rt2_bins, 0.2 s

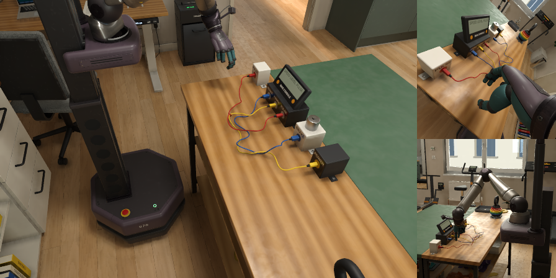R 498 -36 130, 8 3 -100, 23 -97 -1, 44, tips 14 17 124, 24 76 125, 6 77 125, -10 40 66, -21 39 60. Base. Camera 99 -1099 816, 20 67 -71, 96 -28 1

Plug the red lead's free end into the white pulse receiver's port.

0 127 128 128 128 128 128 138 128 128 128 128 128 128 128 128 128 128 128 128 128 128 128 128 128 128
